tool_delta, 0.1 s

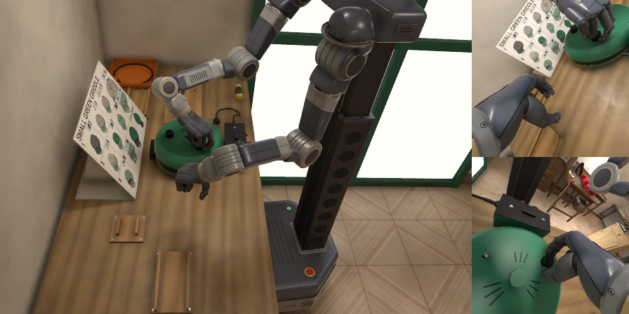R -47 970 1065, 0 100 0, 95 0 -33, 31, tips 15 24 125, 24 70 126, 7 70 125, -10 40 66, -22 39 60. L -48 929 815, 0 100 0, 82 0 -57, 41, tips 15 -19 125, 24 -74 125, 6 -75 125, -10 -40 66, -21 -39 59. Base. Camera 1092, 5 69 72, 100 -8 0

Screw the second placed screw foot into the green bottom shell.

R500500500500500500490t500506500i500493500m500495500l500500499 L500500500500500500501t500500500i500500500m500500501r500500500l500500500 B500500500
